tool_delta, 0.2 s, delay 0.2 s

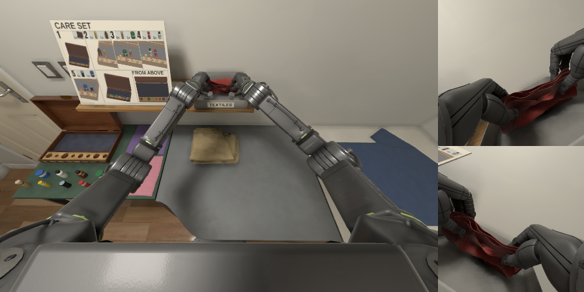R 60 378 594, -34 76 55, 0 -59 81, 0, tips 13 31 106, 21 42 106, 4 44 106, -10 37 102, -23 40 92. L -43 378 595, 35 76 55, -1 59 -81, 0, tips 13 -35 103, 16 -47 105, 4 -45 105, -11 -42 102, -23 -43 92. Base. Head 0 54. Camera 795, 0 82 58, 100 0 0

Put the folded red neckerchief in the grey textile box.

R501488499506500502500t502528488i495487494m501492496r500498499l500500500 L501512499494500498500t502484493i500512495m500505498r500501500l500500500 B500500500
